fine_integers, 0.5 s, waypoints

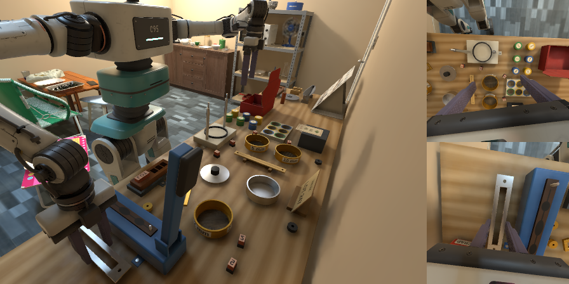R 316 -524 35, 0 0 -100, 19 98 0, 42. L 458 224 291, 0 0 -100, 0 100 0, 128. Base. Camera 658 -700 524, -30 80 -52, 92 38 5
31621,-52419,3515,2927,31269,-20,4157,45767,22437,29078,-8,31415,-7,12800,0,0,0

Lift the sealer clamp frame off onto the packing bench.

31592,-52408,1203,2925,31272,-37,3542,45777,22422,29094,-7,31418,-5,12800,1,2,-4
